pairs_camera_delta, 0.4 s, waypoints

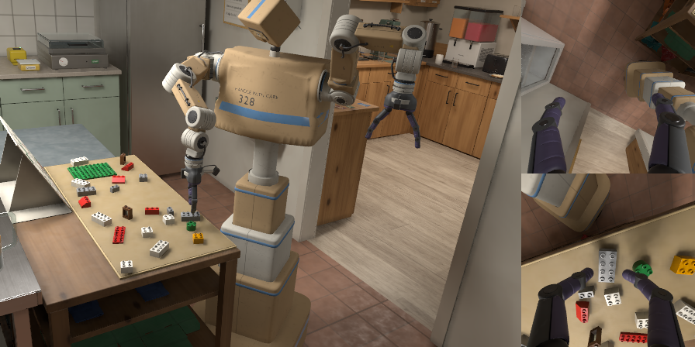R -232 108 1680, -9 92 39, 23 40 -89, 43, tips 0 -30 146, 0 29 147. L 402 -105 1508, -9 92 39, -93 -22 30, 126, tips 0 75 146, 0 -74 147. Base. Camera 831, 9 -92 -38

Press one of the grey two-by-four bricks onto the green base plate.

R: position x=-5 y=+6 z=+5 rotation rx=+0.0 ry=-0.1 rz=+0.2 grip=+1 thumb thumb_x=+0 thumb_y=+0 thumb_z=+0 index index_x=+0 index_y=+1 index_z=+0 | L: position x=+0 y=+0 z=+0 rotation rx=-0.1 ry=+0.0 rz=+0.0 | base forward=+0 left=+0 turn_left=+0.1
